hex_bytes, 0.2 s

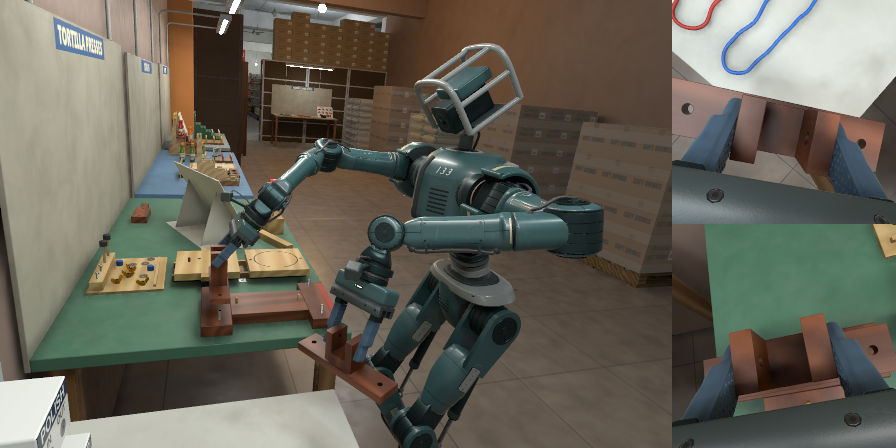R -268 419 1025, -62 76 -18, -28 0 96, 62. L 50 417 661, -28 92 -28, -72 -1 69, 62. Base. Camera 1387, 2 29 96, 100 -8 0

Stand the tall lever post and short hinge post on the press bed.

7EC8308318008008008BE8008008008008008008BE800800800
